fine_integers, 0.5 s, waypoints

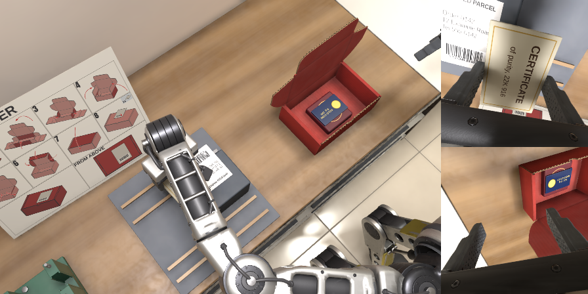R 402 -224 201, 23 35 -91, -14 93 33, 79. L 518 427 131, 0 1 -100, -13 99 1, 74. Camera 201 541 1059, 31 -23 -92, -59 -81 1
40242,-22365,20128,-1367,28376,5108,7928,51838,42699,13138,-1972,31308,130,7399

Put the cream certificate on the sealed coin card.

40240,-22359,20116,-1364,28372,5107,7928,44096,24345,12799,-1633,31347,61,6504
